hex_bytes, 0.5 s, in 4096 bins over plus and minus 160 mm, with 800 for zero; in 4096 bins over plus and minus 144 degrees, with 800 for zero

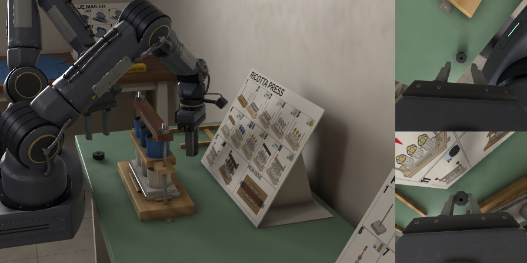R -17 591 1575, 0 100 0, -30 0 -96, 32. L -288 565 1641, 0 100 0, -71 -1 -70, 49. Base. Camera 645, 0 32 95, 100 0 0

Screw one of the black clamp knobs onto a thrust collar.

AB3A564BC7FD7FF70CCE68068017FD8008008008D1800800800
